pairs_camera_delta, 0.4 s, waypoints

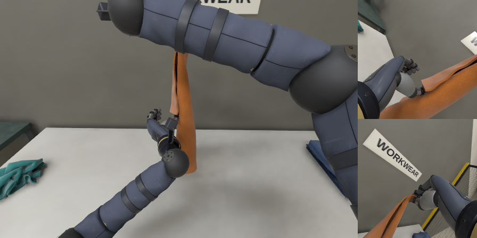R 19 -242 457, 38 17 91, 31 -95 5, 0, tips 18 38 124, 22 51 126, 7 47 125, -13 47 122, -28 49 109. L -42 -19 609, 34 -51 79, 94 18 -28, 52, tips 15 -13 124, 21 -80 125, 4 -80 125, -12 -81 121, -28 -83 109. Base. Head 0 33. Camera 1438, 0 -84 -55

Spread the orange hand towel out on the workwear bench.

R: position x=+0 y=+0 z=+0 thumb thumb_x=+3 thumb_y=+37 thumb_z=-20 index index_x=-4 index_y=-24 index_z=-12 middle middle_x=-3 middle_y=-9 middle_z=-6 ring ring_x=+0 ring_y=+0 ring_z=+0 little little_x=+0 little_y=+1 little_z=+0 | L: position x=+0 y=+0 z=+0 rotation rx=+0.0 ry=+0.0 rz=+0.1 grip=+1 thumb thumb_x=+0 thumb_y=+0 thumb_z=+0 index index_x=+0 index_y=+0 index_z=+0 middle middle_x=+0 middle_y=+0 middle_z=+0 ring ring_x=-1 ring_y=+0 ring_z=+1 little little_x=+0 little_y=+0 little_z=+0
